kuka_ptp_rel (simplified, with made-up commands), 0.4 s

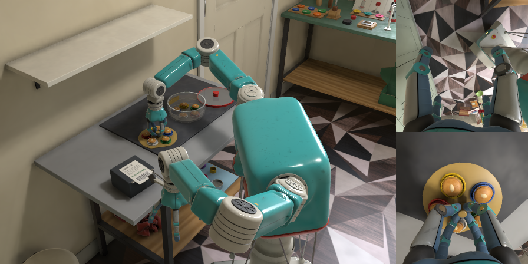R joints 97 89 -92 114 101 -77 -79, 433 -376 34, 0 -1 -100, -54 84 -1, 11, tips 0 -11 124, 13 0 124, 0 13 123, -12 0 123. L joints 124 77 -94 126 -62 81 -21, 372 227 146, 1 0 -100, 0 -100 0, 126, tips 0 73 123, 73 0 123, 0 -73 123, -73 0 123. Torso joints 258. Base. Camera 369 1126 1081, -6 -82 -57, -100 7 0

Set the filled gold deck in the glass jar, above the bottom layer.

R: PTP_REL {A1 3.84, A2 6.23, A3 2.74, A4 0.70, A5 4.44, A6 -6.48, A7 12.82}
R: GRIP(0.0)
R: SET_thumb({thumb_x 0.0, thumb_y -1.0, thumb_z 0.7})
R: SET_index({index_x 1.5, index_y 0.0, index_z 0.7})
R: SET_middle({middle_x 0.0, middle_y 1.3, middle_z 1.0})
R: SET_ring({ring_x -0.1, ring_y 0.0, ring_z 0.7})
L: PTP_REL {A1 -0.03, A2 -0.03, A3 -0.02, A4 -0.05, A5 -0.02, A6 -0.01, A7 -0.03}
